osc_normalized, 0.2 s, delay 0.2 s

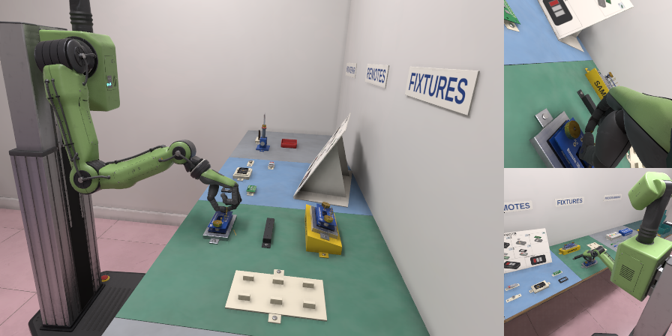R 553 -243 40, 19 -30 -94, 97 18 14, 0, tips 17 37 106, 19 52 108, 7 44 71, -10 40 64. Base. Camera 646 -1129 475, -3 95 -31, 100 4 4

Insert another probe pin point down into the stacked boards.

[0.003, -0.010, -0.001, 0.025, -0.017, -0.031, 1.00, 0.000, 0.000, 0.000, 0.000, 0.000, 0.000, 0.000, 0.000, 0.000, 0.000, 0.000, 0.000, 0.000, 0.000, 0.000]
